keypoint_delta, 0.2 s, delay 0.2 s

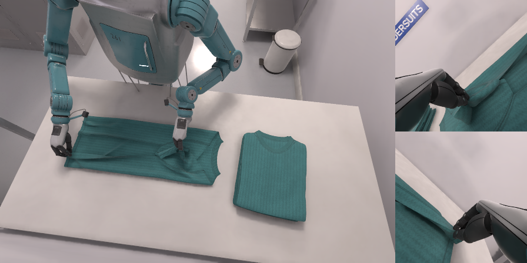R -557 812 243, -4 91 -42, -10 -42 -90, 0, tips 14 38 125, 22 50 126, 5 49 127. L -71 781 270, -4 94 -34, 11 35 93, 0, tips 12 -43 125, 22 -48 125, 4 -51 126. Base. Camera 860, 1 92 40, 100 -1 0

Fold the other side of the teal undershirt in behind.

R499506505t505534484i497481490m500488493 L503513511501500500502500500t506469484i497520489m501512493 B500500500
